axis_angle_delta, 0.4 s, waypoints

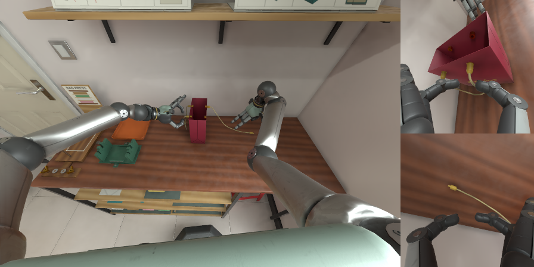R 678 -344 110, 16 2 -99, -26 97 -2, 26, tips 0 -23 129, 23 103 129, 0 21 131, -23 100 131. L 691 35 171, 35 -81 -47, -74 7 -67, 27, tips 0 23 129, 23 -103 129, 0 -21 131, -23 -103 129. Base. Camera 134 -7 668, 65 -6 -76, -9 -100 0

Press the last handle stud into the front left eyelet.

right position: 0.0 0.0 0.0; rotation: -0.15 -0.01 0.99 45.5; gripper: 2.7; thumb: 0.0 0.1 0.0; index: 0.0 0.0 0.1; middle: 0.0 0.0 -0.1; ring: 0.0 0.3 -0.3
left position: 0.0 0.0 0.0; gripper: 2.7; thumb: 0.0 0.0 0.0; index: 0.0 0.0 0.0; middle: 0.0 0.0 0.0; ring: 0.0 0.0 0.0
base: 0.0 0.0 0.0
